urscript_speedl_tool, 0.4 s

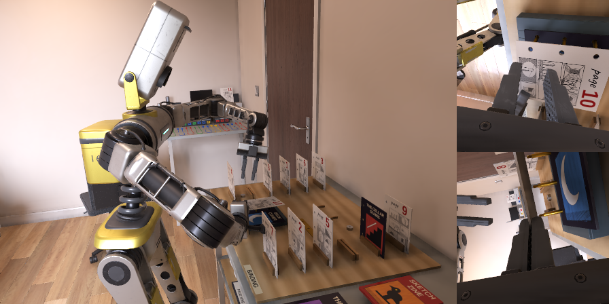R 33 504 1039, 23 14 96, 3 99 -16, 1. L 50 429 1165, -22 94 -25, 98 21 -6, 26. Base. Camera 604, -1 27 96, 100 5 0

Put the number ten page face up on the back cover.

speedl(in_tool([-0.004, 0.046, 0.009, 0.00, 0.00, 0.00]), a=5) # right
rq_move(254) # right
speedl(in_tool([0.000, 0.000, 0.000, 0.00, 0.00, 0.00]), a=5) # left
rq_move(194) # left
set_base([0.000, 0.000, 0.000])
